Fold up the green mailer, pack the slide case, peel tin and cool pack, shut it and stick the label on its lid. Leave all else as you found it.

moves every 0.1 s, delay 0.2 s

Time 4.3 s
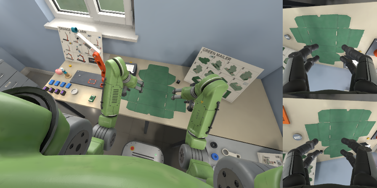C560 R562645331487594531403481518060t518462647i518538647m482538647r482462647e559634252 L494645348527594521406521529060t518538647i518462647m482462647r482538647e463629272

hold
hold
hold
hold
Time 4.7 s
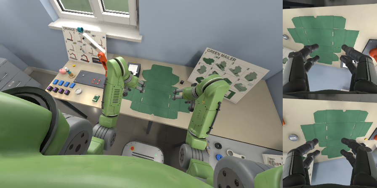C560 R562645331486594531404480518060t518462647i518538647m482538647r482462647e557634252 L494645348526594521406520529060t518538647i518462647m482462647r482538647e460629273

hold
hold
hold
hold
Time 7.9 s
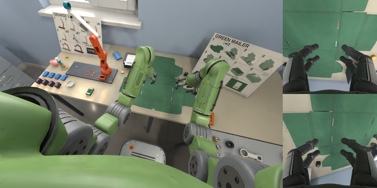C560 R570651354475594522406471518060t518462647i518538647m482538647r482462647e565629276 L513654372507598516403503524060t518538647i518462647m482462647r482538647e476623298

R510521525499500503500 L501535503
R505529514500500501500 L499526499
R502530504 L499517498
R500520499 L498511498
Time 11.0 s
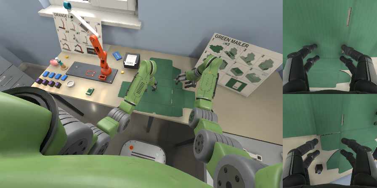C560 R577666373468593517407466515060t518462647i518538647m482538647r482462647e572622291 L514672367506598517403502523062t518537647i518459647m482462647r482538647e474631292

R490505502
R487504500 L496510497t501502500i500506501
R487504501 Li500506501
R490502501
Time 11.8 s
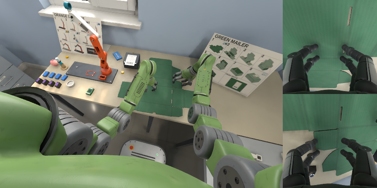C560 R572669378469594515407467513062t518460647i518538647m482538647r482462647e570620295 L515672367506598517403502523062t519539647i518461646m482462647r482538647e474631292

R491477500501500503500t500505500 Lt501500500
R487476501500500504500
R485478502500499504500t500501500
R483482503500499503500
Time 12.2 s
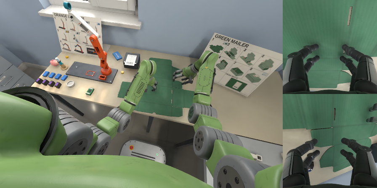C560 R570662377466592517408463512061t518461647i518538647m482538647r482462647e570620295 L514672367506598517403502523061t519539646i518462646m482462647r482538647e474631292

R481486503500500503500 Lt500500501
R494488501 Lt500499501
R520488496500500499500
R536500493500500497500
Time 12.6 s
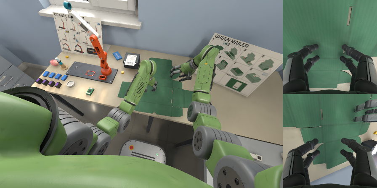C560 R563654378461591517410459512060t518462647i518538647m482538647r482462647e568618297 L515672367506598517403502523061t519539647i518462646m482462647r482538647e474631292

R534522492499500496500 Li500506502
R523539494499500496500
R511543497 Lt500499500
R503534499 Lt500499499
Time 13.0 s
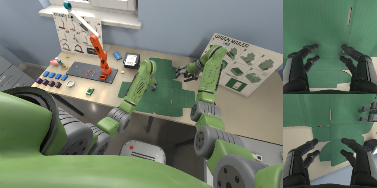C560 R574655376464592516408462512060t518462647i518538647m482538647r482462647e573618296 L514672367506598517403502523061t519538647i518462646m482462647r482538647e474631292

R500517499500501499500
hold
hold
R499500500
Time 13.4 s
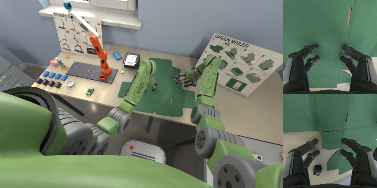C560 R578669375466593516408464512059t518463647i518538647m482538647r482462647e573620294 L515672367506598517403503523061t519538647i518462647m482462647r482538647e474631292

R497501502500499499500
R492504504500499498500t500499500
R489505504500499498500 Lt500499500i500505501
R487504503t500498500
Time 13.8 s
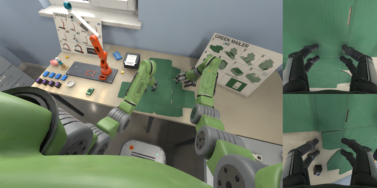C560 R577669376467593516407465512059t518463647i518538647m482538647r482462647e573620294 L514672367507598517403503523061t519538647i518462647m482462647r482538647e474631292

R487504502
R487504501 Lt500498500
R489502501
R493499500500500502500
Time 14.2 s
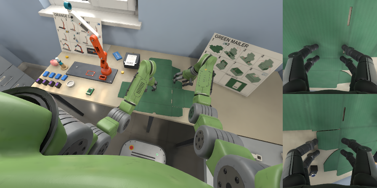C560 R574669377469594515406467512060t518462646i518538647m482538647r482462647e570620295 L515672367507598517403503523060t518538647i518462647m482462647r482538647e474631292

R495495500500500503500
R496488500501500503500t500504501
R494480500501500503500t500506500
R491477500501499504500t500508500 Li500504501
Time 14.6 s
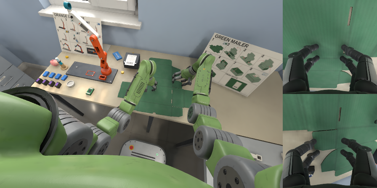C560 R571668378468594515406467512065t518457647i518538647m482538647r482462647e569620295 L514672367506598517403503523059t518537647i518463646m482462647r482538647e474631292

R486476502500499504500t500510500 Lt500500499
R484478503500500504500t500504500 Lt500501500
R482481503501500504500t500499500 Lt500501500
R481486502 Li500503502
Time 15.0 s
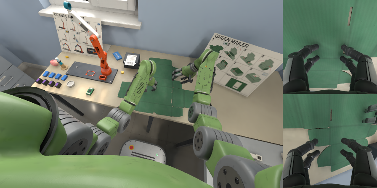C560 R568660378464592516408462510059t518463647i518538647m482538647r482462647e569619296 L514672367506598517403502523058t518537646i518463646m482462647r482538647e474631292

R495487500 Lt500501500
R520487497
R536500494499500498500
R535522493499500496500
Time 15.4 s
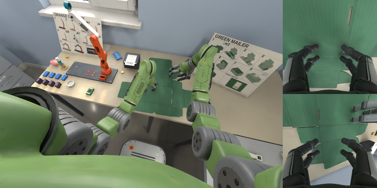C560 R562653379461591516409459510060t518463647i518538647m482538647r482462647e568618297 L515672367506598517403503523059t518537646i518462646m482462647r482538647e474631292

R524539494499500496500
R511544496499501497500
R503534499
R499517500 Li500502502
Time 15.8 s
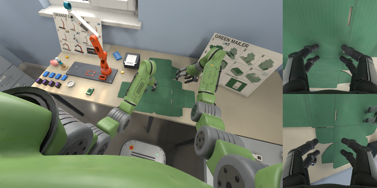C560 R576660376464592515408463510060t518462647i518538647m482538647r482462647e573618295 L514672367506598517403503523059t518538646i518463646m482462647r482538647e474631292

hold
hold
Li500502502
hold
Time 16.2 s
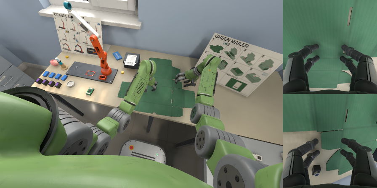C560 R577669376466593515407464511060t518462647i518538647m482538647r482462647e573620294 L514672367507598517403503523059t518538646i518463647m482462647r482538647e474631292

Li500501502
R499501500
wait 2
R496503501500500499500t500499499
R493505503500500498500
R490505503
R489504502 Li500500502
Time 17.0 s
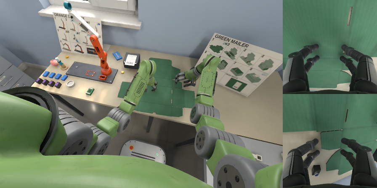C560 R576669376467593515407465511059t518463647i518538647m482538647r482462647e572620294 L514672367506598517403503523060t518538646i518463647m482462647r482538647e474631292

R488504502t500498501 Li500500501
R488503501
R491501500
R494498500t500501501
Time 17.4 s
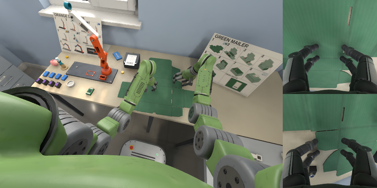C560 R573669378469594515406467512060t518462645i518538647m482538647r482462647e570620295 L514672367506598517403503523060t518538646i518462647m482462647r482538647e474631292

R495492500500500503500t500503501
R495485500501499504500t500505501
R493478500501499504500t501508500
R489476501501500504500t501510500
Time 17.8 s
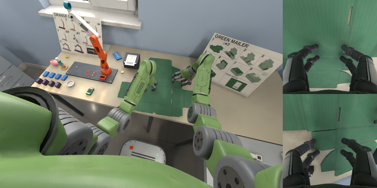C560 R571668378468594515407466511067t518456647i518538647m482538647r482462647e569620295 L514672367506598517403502523060t518538646i518462646m482462647r482538647e474631292

R484477502501500504500t501512500 Lt500500501i500499503
R482480503501500504500t500507500
R481483503500500504500t499499500
R485486503t499497499
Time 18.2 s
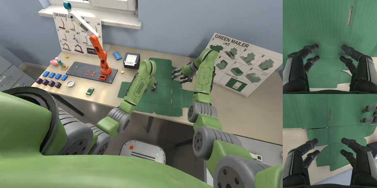C560 R567659378464592516408462510059t519463647i518538647m482538647r482462647e569619296 L514672367506598517403502523060t518538646i518462646m482462647r482538647e474631292

R508487499500500500500
R531491495500500498500
R537510493499500497500
R531532493499500496500
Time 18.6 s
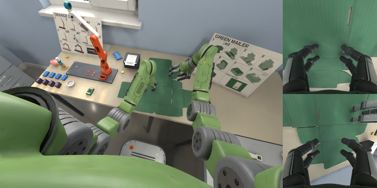C560 R563652379461591516409459510059t518463647i518538647m482538647r482462647e569617297 L515672367506598517403503523060t518538647i518462647m482462647r482538647e475631292

R518543495499500496500
R507541498 Lt500501500
R500526500 Lt500501499i500498502
Li500498501
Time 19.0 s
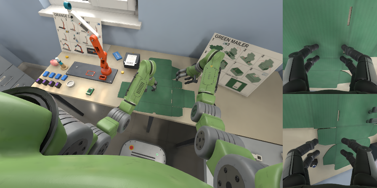C560 R576662376465593515408463511060t518462646i518538647m482538647r482462647e573618295 L514672367506598517403502523059t518538647i518463647m482462647r482538647e474631292

hold
hold
R496503501500500499500 Lt500499500
R493505503500500498500t500499501
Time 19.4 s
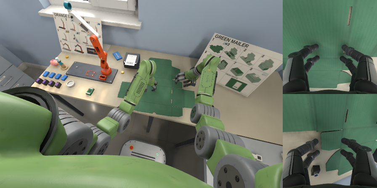C560 R576669376466593515407464511060t518463646i518538647m482538647r482462647e573619294 L514672367506598517403502523061t518539646i518462646m482462647r482538647e474631292

R491505503 Li500498502
R489505502
R487505501
R487504500t500498501
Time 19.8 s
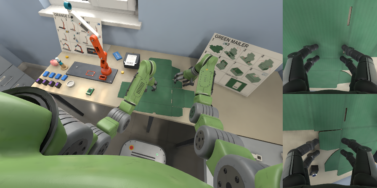C560 R575669377468594515406467511059t518463646i518538647m482538647r482462647e571619295 L514672367506598517403502523060t518538646i518462646m482462647r482538647e474631292

R491502500
R494499499t501501501
R495493499500500503500t501503500 Li500498503
R495486500501500504500t501506500
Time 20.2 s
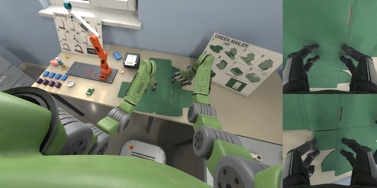C560 R571669378469594515406468511064t518458647i518538647m482538647r482462647e569620296 L514672367506598517403502523060t518538646i518462646m482462647r482538647e474631292

R492479500501500504500t500508499
R489476500500500504500t500510499
R484478502500500504500t500512499 Li500497502
R480481502500500505500t500513499
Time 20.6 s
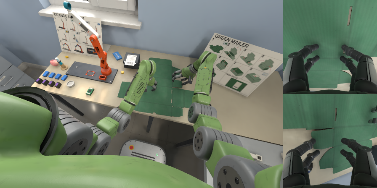C560 R570663378466593516407465510067t519455647i518538647m482538647r482462647e569619295 L514672367506598517403502523059t518538646i518463647m482462647r482538647e474631292

R477485502500500505500t500514499 Li500496502
R479489502500500505500t500515499
R501492499500500503500t500515499 Li500495502
R525497494499500500500
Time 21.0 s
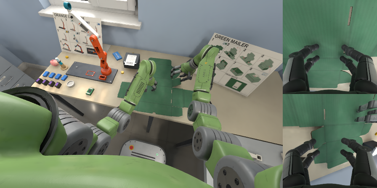C560 R564654379463592516408461510065t518457647i518538647m482538647r482462647e568617297 L514672367506598517403502523059t518538646i518463647m482462647r482538647e474631292

R536512493500501498500t500498500
R531531493500501497500t500492501
R518542495499500497500t500492501
R507540498t500495501
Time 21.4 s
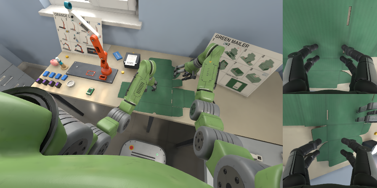C560 R572653377463592516408462510051t518471646i518538647m482538647r482462647e572616297 L515672367507598516403503523061t518538646i518461647m482462647r482538647e475631292

R501526500t500498500
hold
hold
Rt500498500
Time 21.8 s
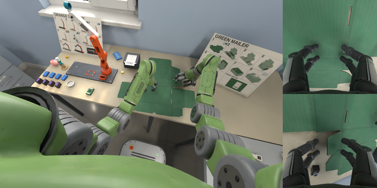C560 R576669376465593515407464510059t518463647i518538647m482538647r482462647e573619295 L514672367506598517403503523060t518538646i518462647m482462647r482538647e474631292

R498500500
R492500501
R486500503
R481500503
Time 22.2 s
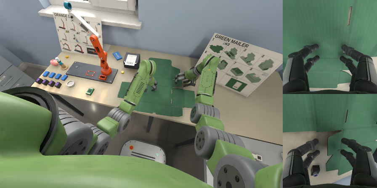C560 R576669376466593515407464510060t518462646i518538647m482538647r482462647e572619295 L514672367506598517403502523060t518538646i518462647m482462647r482538647e474631292

R479498503
R479487503 Li500495502
R480475504
R474473505
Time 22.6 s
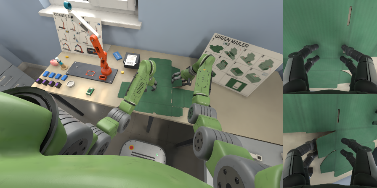C560 R569669377466593515407464511061t518462646i518538647m482538647r482462647e569620295 L514672367506598517403503523060t518538646i518462647m482462647r482538647e474631292

R465479505t500501500
R459491506
R458504506r500502500
R463519506
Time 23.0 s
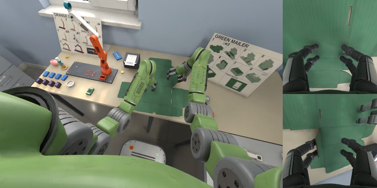C560 R558659379466593515407464511061t518461647i518538647m482538647r482460647e564619296 L514672367506598517403502523060t518538646i518462647m482462647r482538647e474631292

R473526503 Li500495501
R495506499t500502500
R516481493
R529469486
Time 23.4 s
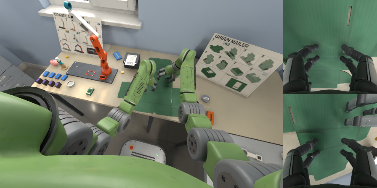C560 R543665381466593514407465511061t518461647i518538647m482538647r482462647e558620297 L514672367506598517403503523060t518538646i518462646m482462647r482538647e475631292

R534471479 L499507496
R536476472 L498499492
R537483467t500499500e515509483 L497490484500498502500
R536492462e514513479 L495489472501496502500i500499502
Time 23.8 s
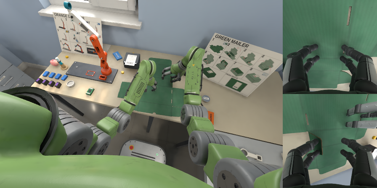C560 R552655376466593516407464511059t518463647i518538647m482538647r482462647e562621294 L514672367506598517403502523061t518538646i518461646m482462647r482538647e474631292

R533500458e511510473 L494494463501495501500i500503500e496503486
R526508454 L494505467500495501500i500505499
R518514452499500499500 L496512478
R506520452 L498516489500499500500
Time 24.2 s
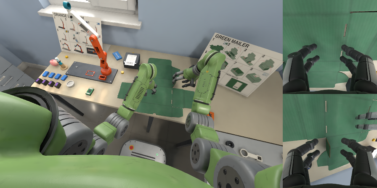C560 R567652360466593516407464510060t518462647i518538647m482538647r482462647e567626283 L512669356503599517402500518064t518538646i518458648m482462647r482538647e472633284

R497523453 L499513497
R493525453499499499500 L498513498
R492526456 L497512498
R492527470499500499500 Li500498503
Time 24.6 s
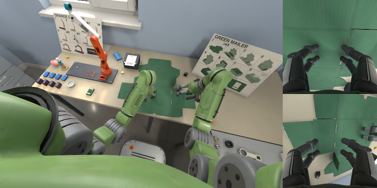C560 R571659341467593516407465511060t518462647i518538647m482538647r482462647e565634267 L512673352504598518401501515059t518538646i518463645m482462647r482538647e469636280

R492525486
R492516496 Lt500501501
R492506500 Li500498504
R490505500 Li500497504
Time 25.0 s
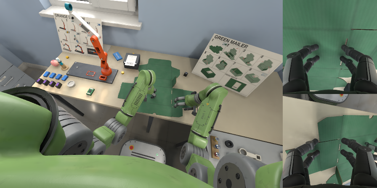C560 R568670329468593516407466511060t518462647i518538647m482538647r482462647e559640253 L512673352505598517401502515059t518538646i518463645m482462647r482538647e469636281

R490504501
R490504501
R490504501t500500501
R492503500 Li500495504
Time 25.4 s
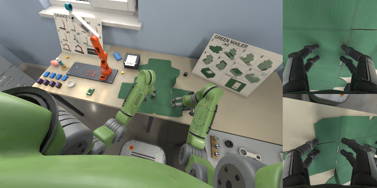C560 R565670329469594515406468511061t518461646i518538647m482538647r482462647e559640253 L512673352505598517401503515058t518538647i518464646m482462647r482538647e469636281

R494502500 Li500495503
R496500500t500506501 Li500494503
R496496500500500504500t501508501 Lt501500500
R496491500t501510501 Li500493503
